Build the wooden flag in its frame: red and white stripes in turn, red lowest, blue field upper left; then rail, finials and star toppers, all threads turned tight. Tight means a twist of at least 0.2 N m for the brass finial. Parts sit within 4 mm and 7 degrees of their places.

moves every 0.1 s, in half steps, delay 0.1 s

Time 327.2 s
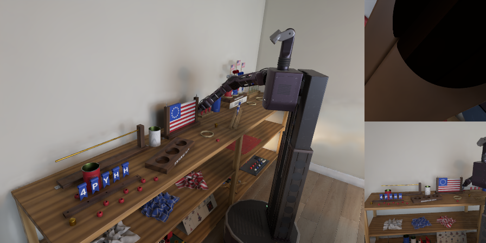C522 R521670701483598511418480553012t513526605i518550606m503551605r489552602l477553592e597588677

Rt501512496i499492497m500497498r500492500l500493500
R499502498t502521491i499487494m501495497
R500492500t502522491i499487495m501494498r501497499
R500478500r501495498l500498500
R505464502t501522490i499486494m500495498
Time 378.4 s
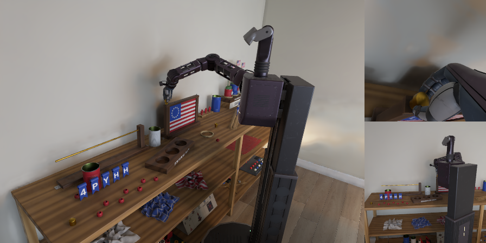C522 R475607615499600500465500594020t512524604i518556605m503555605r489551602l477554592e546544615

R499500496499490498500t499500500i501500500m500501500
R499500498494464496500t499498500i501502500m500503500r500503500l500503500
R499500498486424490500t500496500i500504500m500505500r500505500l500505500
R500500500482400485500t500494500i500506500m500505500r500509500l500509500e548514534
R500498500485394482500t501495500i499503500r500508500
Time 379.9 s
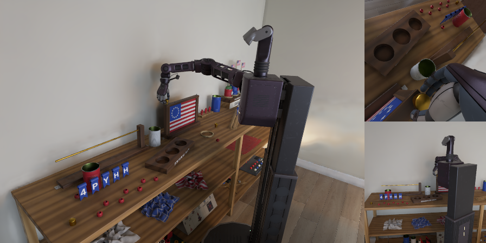C522 R476607614516591539466542416032t513517604i517561605m503562605r489562602l477564592e540551612

R508498499501414502500e488478483
R504498499500458500500e492488488
hold
hold
hold
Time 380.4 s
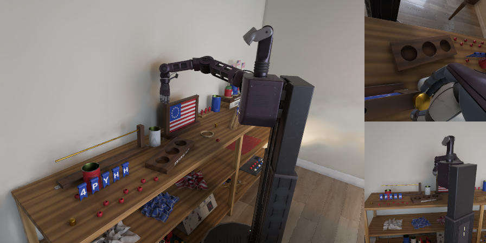C522 R476607614496591542510542410032t513517604i517561605m503562605r489562602l477564592e537548608

R501498497500502500500t500505500i500496500m500495500r500495500l500495500
R501498497500506500500
R501498496500510500500t500505500i500496500m500495500r500494500l500495500
R501498497500522500500t500499500i500496500m500495500r500496500l500496500
R499498496500558500500t501513497i500494499m501496499r500496500l500496500
R495498498502594499500t503528490i500488496m501493497e512488504
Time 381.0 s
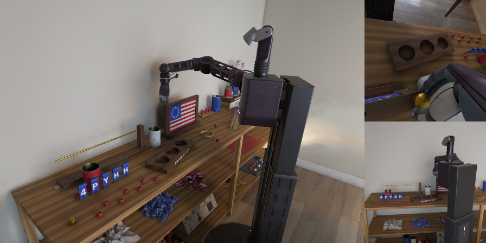C522 R476607614499591542502542409025t512520605i518558605m503557606r489555602l477558592e537548608

R496498499500610500500t505538481i499482493m501490495
R493498498501612502500t505535482m500489495e519500517
R493496498501612502500t505535483i499480493m500487495r500498500l500498500
R494496500500614500500t504534484e516502515
R494496502500614500500t504532484i499480493
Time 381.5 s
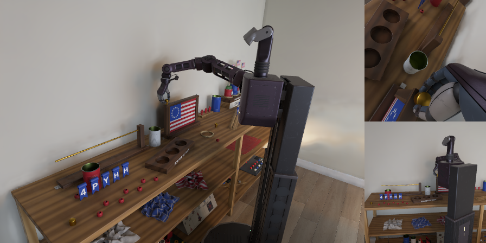C522 R476608615534591525427542447020t513525604i518557605m503557605r489553602l477555592e541546611

R495496504500614500500t504529487i498483494m501488496e515504514
R498496505500614500500t503526489i498485495m501490496
R498496507500616500500t503524491i499486496m501490497
R500496506502614499500t502522492i500487496m500491497e502492499
R502496506502614499500t502521492i500488496m500492497
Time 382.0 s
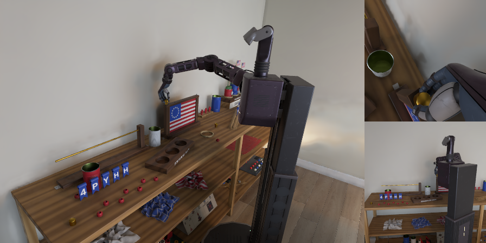C522 R475608614539590482417543536021t513524604i517557605m503557605r489551602l477553592e544546614

R504496505502614499500t502520493i499489497
R506496504502616499500t502519493
R508496504502614499500t502520493e488484485
R510496503500614500500t502521493
R509494501500614500500t502524491i500487496m501491497
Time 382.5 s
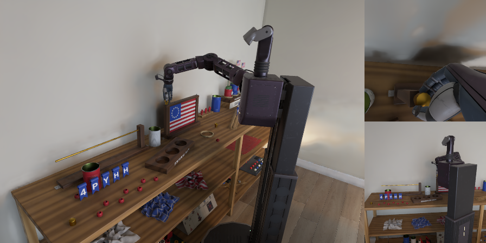C522 R475608615504591458491543590021t513523604i517557605m503557605r489551602l477553592e543543612

R511496500499614498500t503524491e483492481
R512496498499614498500e477482472
R511494496501606497500e479482471
R508494497501568497500e486490479
R506494498500528500500
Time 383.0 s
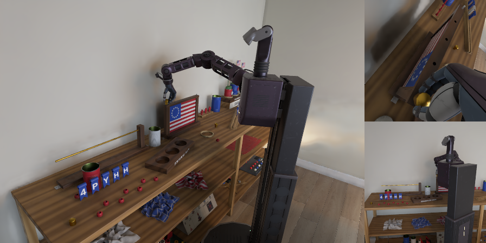C522 R475608615466590474572543555021t512523604i518556605m504557605r489551602l477553592e538540606

hold
hold
R504496499500492500500t503518494i499491497m500493497
R504496501500480500500t501506498i500497499m500498499
R503496501500446500500t500499500i500501500m500501500r500501500l500501500
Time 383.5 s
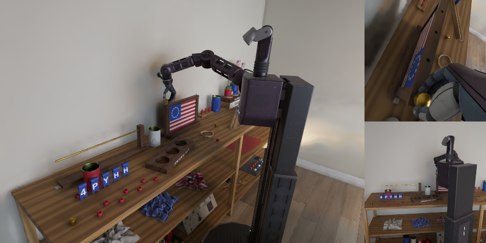C522 R475608615463590478577543547021t512523604i518556605m503557606r489551602l477553592e538539606

R499496503502410499500t499497500i500503500m500503500r500504500l500504500
R496496501502390499500t499496500i500505500m500505500r500506500l500506500e515500514
R496498499500388500500
R494500496500388500500i500501500
R494500494500388500500t500498500r500506500l500505500
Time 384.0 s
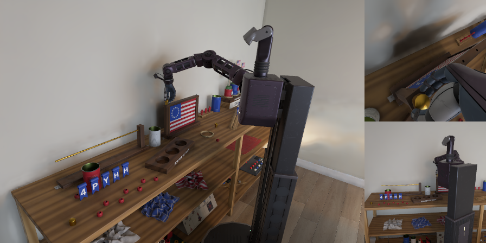C522 R475607616489591459523542588031t512518604i518562605m503562606r489556602l477559592e541540609

R495498493500388500500t500499500
R497498492501388502500
R499498492501390502500m500499499
R499498490500390500500t501500500i499501500
R499498490500388500500e499518504
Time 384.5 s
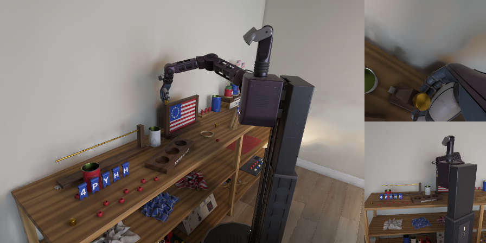C522 R475607615529591470436542565032t512517604i518561605m503562605r489562602l477563592e544545614

R500498489500388500500e496516501
R503498490500388500500e494518500
R506500492500388500500e490516497
R506500492501388502500e490514495
R507498491501388502500e490516495
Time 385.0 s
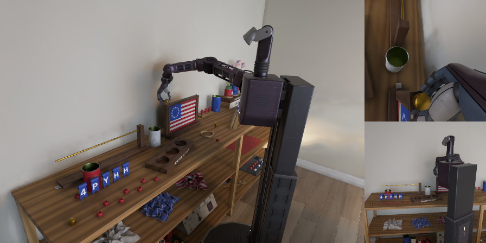C522 R475607614541591509412542479032t513517604i517562605m503561605r489562602l477563592e543549614

R508498493500388500500e486514490
R509500495502388499500e482502485
R509498497502388499500e486496484
R509496497500396500500e485486482
R506498498500436500500e493488487
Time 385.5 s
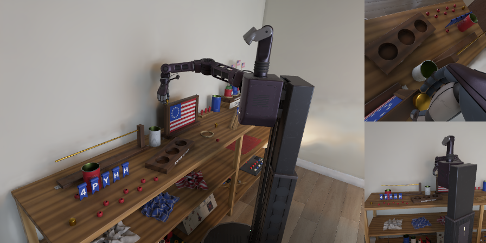C522 R476607614512591541473542413032t513517604i517562605m503561605r489562602l477563592e539551611

R504498499500476500500
hold
hold
R501498497501502502500t500504500i500496500m500496500r500494500l499495500
R501498497501506502500
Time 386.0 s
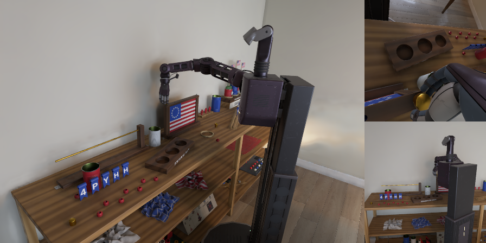C522 R476607614501591542499542409032t513517604i517562605m503561605r489562602l477563592e538549610

R501498497500512500500t500504500i500496500m500496500r500494500l500495500
R501498497500522500500t500503500i500496500m500496500r500496500l500496500
R497498497502556499500t500499500i501500500m500501500
R496498499502590499500t501514496i500494498m500497499e508488504
R494498500500606500500t503529490i499487496m500493498
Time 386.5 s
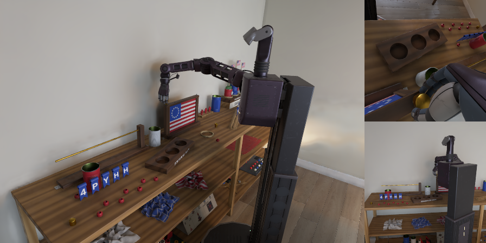C522 R476607614510591541479542412026t512520604i518558605m503558605r489555602l477556592e538549610

R496498499498610501500t505536483i499481493m500490496
R496496499498612501500t505533484i499480493m501490496
R494496500500612500500t504533484i499478492m501487496r500497500l500497500e517498513
R494496502503612501500
R495496504501612502500e510500511
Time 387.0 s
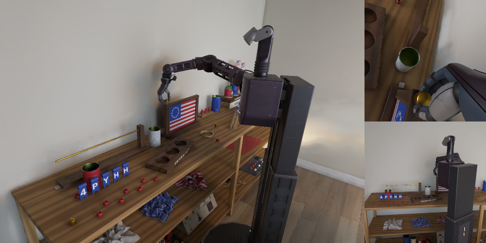C522 R476608615541590513415543470020t513525604i517557605m503558605r489553602l477555592e542547613

R498496505500610500500t504531485i500480493m501489496
R498496507500612500500t503528488i500481494m501490496
R500496506502612499500t502526490i500483495
R502496506502612499500t502524491i499485496m500492497
R504496505500612500500t502522492i499486496
